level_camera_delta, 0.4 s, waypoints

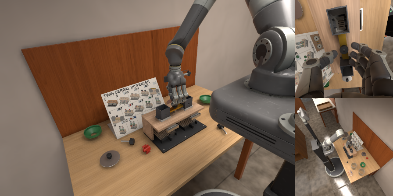R 125 442 774, 0 100 1, 36 1 -93, 38, tips 0 -32 176, 30 29 178, 0 30 178, -30 29 178. Base. Camera 678, -4 48 88, 100 8 0

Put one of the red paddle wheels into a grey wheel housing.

R500522500500459500499t500500500i500499499m500500500r500500499 B500500500
